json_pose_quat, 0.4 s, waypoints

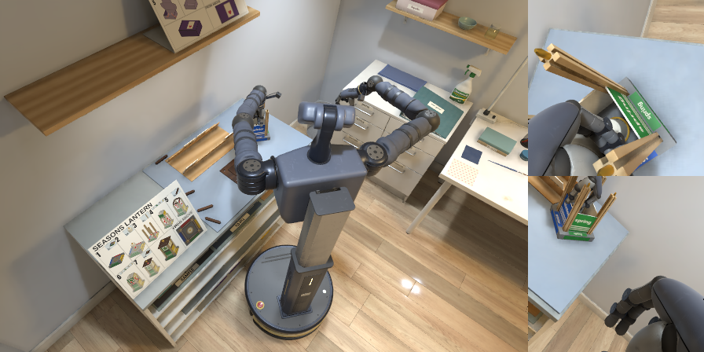R 560 -351 273, 0 0 -100, 71 70 0, 24, tips 15 27 125, 23 67 125, 6 66 125, -10 40 66, -22 39 60. L 676 54 126, -44 0 -90, -90 1 44, 10, tips 15 -33 126, 24 -59 125, 8 -59 126, -10 -43 56, -22 -41 51. Base. Camera -629 374 1415, 59 -16 -79, -21 -98 4
{"right": {"position": [0.560, -0.351, 0.273], "rotation": [0.001, -0.384, -0.923, 0.002], "gripper": 0.024, "thumb": [0.015, 0.027, 0.125], "index": [0.023, 0.067, 0.125], "middle": [0.006, 0.066, 0.125], "ring": [-0.010, 0.040, 0.066], "little": [-0.022, 0.039, 0.060]}, "left": {"position": [0.676, 0.054, 0.126], "rotation": [0.160, 0.685, -0.692, -0.161], "gripper": 0.010, "thumb": [0.015, -0.033, 0.126], "index": [0.024, -0.059, 0.125], "middle": [0.008, -0.059, 0.126], "ring": [-0.010, -0.043, 0.056], "little": [-0.022, -0.041, 0.051]}, "base": [0.000, 0.000, 0.000]}

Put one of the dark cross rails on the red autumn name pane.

{"right": {"position": [0.561, -0.351, 0.274], "index": [0.024, 0.068, 0.125], "ring": [-0.010, 0.040, 0.065], "little": [-0.021, 0.039, 0.059]}, "left": {"position": [0.678, 0.054, 0.272], "rotation": [0.159, 0.685, -0.692, -0.161], "gripper": 0.025, "thumb": [0.015, -0.026, 0.125], "index": [0.024, -0.067, 0.125], "middle": [0.007, -0.067, 0.125], "ring": [-0.010, -0.041, 0.064], "little": [-0.021, -0.039, 0.058]}}
